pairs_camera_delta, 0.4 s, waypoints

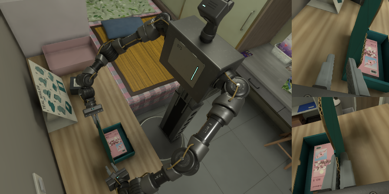R -284 173 1124, 33 94 2, -88 32 -37, 3. L -192 375 1003, -54 -35 76, 82 -39 41, 22. Base. Camera 1227, 14 -56 -82

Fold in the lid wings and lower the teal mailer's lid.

R: position x=-1 y=+0 z=+1 rotation rx=+0.0 ry=+0.0 rz=+0.1 grip=-2 | L: position x=+19 y=-23 z=+19 rotation rx=-0.6 ry=+3.3 rz=+4.2 grip=+18 | base forward=+0 left=+0 turn_left=+0.0
